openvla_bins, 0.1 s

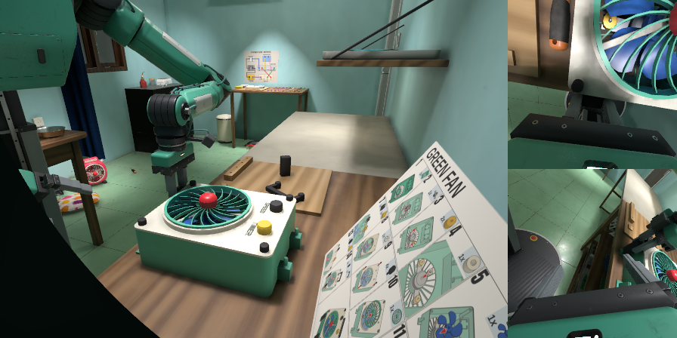R -396 78 595, 36 25 90, 78 -60 -15, 110. L -191 61 714, 0 93 38, -32 36 -88, 33. Base. Camera 1153, -1 -93 -37

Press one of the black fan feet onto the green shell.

128 128 128 128 128 128 255 128 130 129 128 128 128 1 128 128 128
